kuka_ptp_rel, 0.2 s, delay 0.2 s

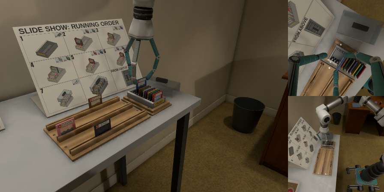R joints 121 44 -123 87 -75 72 39, 616 -223 90, 12 0 -99, -99 4 -12, 56, tips 0 -34 200, 30 17 200, -30 17 200. Torso joints 302. Base. Camera 153 262 350, 60 -67 -45, -75 -67 0

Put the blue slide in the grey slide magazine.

PTP_REL {A1 -0.32, A2 0.03, A3 -0.15, A4 0.38, A5 -0.54, A6 -0.52, A7 0.47}
GRIP(41.4)
SET_index({index_x -1.3, index_y -0.7, index_z 0.2})
